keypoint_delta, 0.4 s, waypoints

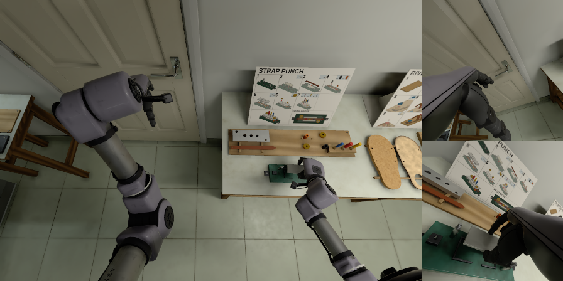R 398 849 192, 6 99 12, 27 -13 95, 21, tips 14 22 124, 23 71 125, 5 45 63, -12 42 56, -28 40 51. L -175 480 297, -1 100 0, 23 0 -97, 96, tips 15 12 123, 26 -105 124, 5 -106 125, -16 -106 122, -40 -102 103. Base. Camera 918, 0 93 36, 100 0 0

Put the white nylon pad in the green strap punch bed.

R503520490505497520492500492t501512498i499490498m500500500r500500500l500500500 L500500500500500501500500501 B500500500
